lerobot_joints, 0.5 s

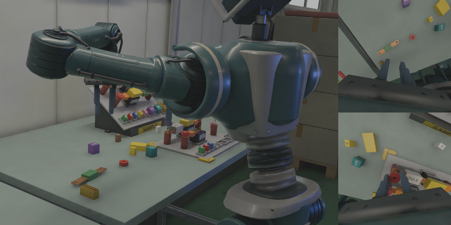R joints 99 28 -105 103 -85 78 -154, 434 -83 93, 0 1 -100, 73 -69 -1, 28. L joints 119 70 -104 130 -73 95 34, 328 268 201, -1 1 -100, -43 -90 0, 28. Torso joints 369. Base. Camera -612 906 480, 71 -67 -24, -67 -74 7
{"right_j1.pos": 98.5, "right_j2.pos": 28.4, "right_j3.pos": -104.6, "right_j4.pos": 102.7, "right_j5.pos": -84.5, "right_j6.pos": 77.9, "right_j7.pos": -153.8, "right_grip.pos": 25, "left_j1.pos": 119.3, "left_j2.pos": 70.2, "left_j3.pos": -103.7, "left_j4.pos": 130.0, "left_j5.pos": -73.4, "left_j6.pos": 94.9, "left_j7.pos": 33.9, "left_grip.pos": 25, "t1.pos": 368.9, "forward.pos": 0.0, "left.pos": 0.0, "turn_left.pos": 0.0}

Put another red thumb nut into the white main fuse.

{"right_j1.pos": 98.1, "right_j2.pos": 27.9, "right_j3.pos": -104.9, "right_j4.pos": 102.6, "right_j5.pos": -85.1, "right_j6.pos": 77.7, "right_j7.pos": -153.7, "right_grip.pos": 0, "left_j1.pos": 119.3, "left_j2.pos": 70.2, "left_j3.pos": -103.7, "left_j4.pos": 130.0, "left_j5.pos": -73.4, "left_j6.pos": 94.9, "left_j7.pos": 33.9, "left_grip.pos": 25, "t1.pos": 368.9, "forward.pos": -0.2, "left.pos": -0.1, "turn_left.pos": 0.0}
